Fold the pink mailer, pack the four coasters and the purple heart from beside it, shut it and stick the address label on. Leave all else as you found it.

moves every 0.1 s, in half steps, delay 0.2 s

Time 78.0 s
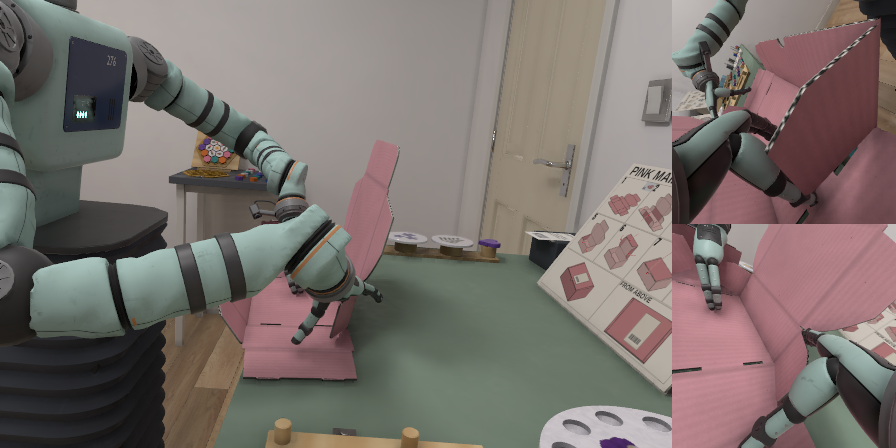C513 R502572414477588543564480574081t515474595i525621581m504627587e428545359 L487575468526597499500501600071t512503605i514418605m503421605e449520557

R512502483515448525500i497502497
R506498483506452515500i495499501 Lt501497500
R498498484496462504500i494495506 Li503503501
R493500487487472493500i497492510 Lt501498501m500499500
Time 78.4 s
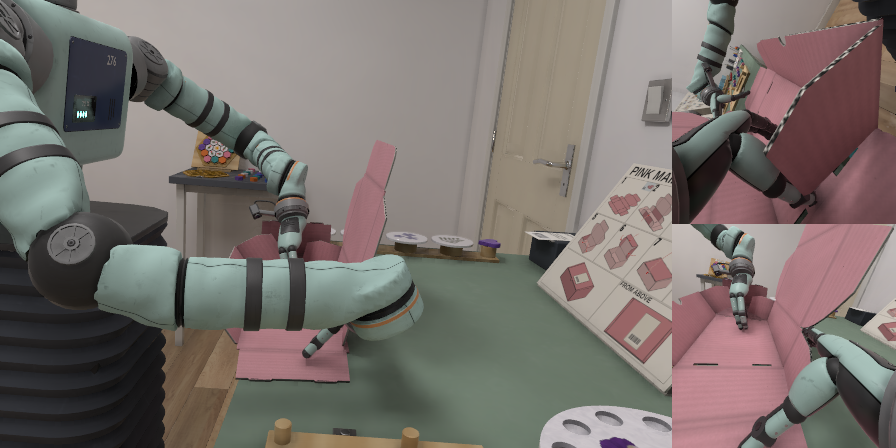C513 R503573411451578539539480590081t515474595i521623577m504627588e446535366 L487575468526597499500501600071t512503604i515418605m504421605e449519557

R491500495488474485500i501493509 Li503503501
R496500504492472483500i507492509
R499502508495480488500i512490510
Ri512493506 Lt501497500
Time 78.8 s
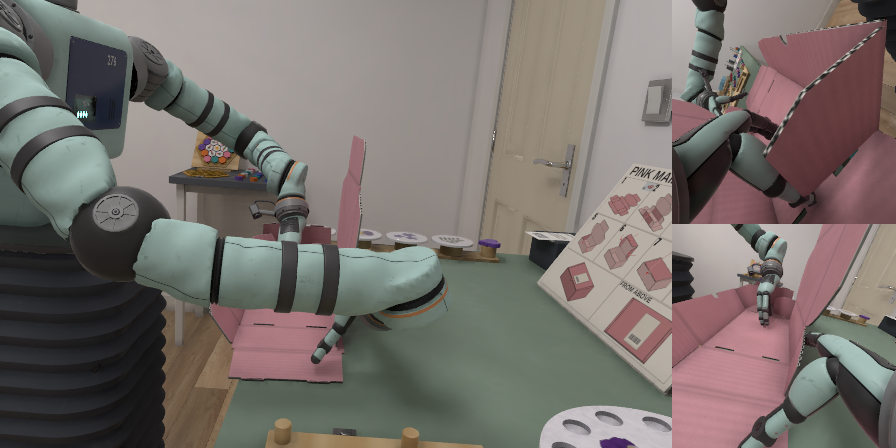C513 R503573409452584524518484597081t515474595i516619583m504627588e451531368 L487575468526597499500501600071t511502604i516418605m504420605e449519557

R496502502498496498500i513497502 Lt502493501i501506501m500502500
Ri514503495 Lt502492501
R496500502i514503493 Lt502495501i500505501m500501500
R499488510500494504500i512503493 Lt502496501
